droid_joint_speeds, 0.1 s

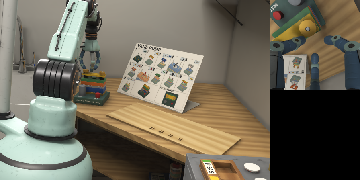R joints -38 42 62 -5 70 -17, 492 380 152, 0 0 -100, 55 83 0, 44, tips 0 -30 147, 26 15 147, -26 15 146. Torso joints 275. Base. Camera -626 -762 558, 76 57 -31, 62 -78 7

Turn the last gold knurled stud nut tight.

[-0.17, -0.21, 0.42, -0.03, -0.20, 0.20, 0.69, 0.000, 0.000, 0.000, 0.000, 0.000, 0.000, 0.000, 0.000, 0.000, 0.000, 0.000, 0.000, 0.00]
